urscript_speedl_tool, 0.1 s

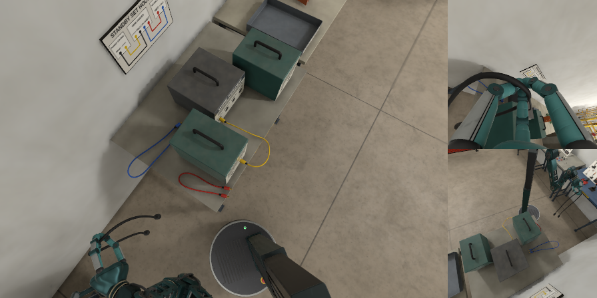R -400 721 -69, -52 14 84, 70 -50 51, 0, tips 0 -6 154, 6 3 154, -5 3 155. Base. Camera 2102, -3 96 29, 100 3 0

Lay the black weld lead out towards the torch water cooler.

speedl(in_tool([0.000, 0.000, 0.000, 0.00, 0.00, 0.00]), a=5)
rq_move(165)
set_thumb([0.000, 0.000, 0.000])
set_index([0.000, 0.000, 0.000])
set_middle([0.000, 0.000, 0.000])
set_base([-0.293, -0.006, 0.48])
